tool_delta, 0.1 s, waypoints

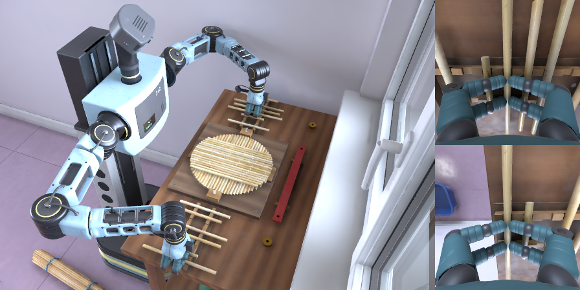R -111 1057 580, 0 100 0, 38 0 93, 1, tips 19 -8 108, 19 9 108, -19 9 108, -19 -8 108. L 164 1057 1262, 0 100 0, 37 0 93, 1, tips 19 8 108, 19 -9 108, -19 -9 108, -19 9 108. Base. Camera 1048, 0 70 71, 100 -1 0

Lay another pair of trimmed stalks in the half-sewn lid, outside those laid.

R500500485500500500499t500502499i500496498m500496498r500503498 L500500492500500500499t500499500i500503499m500503499r500497499 B501500500
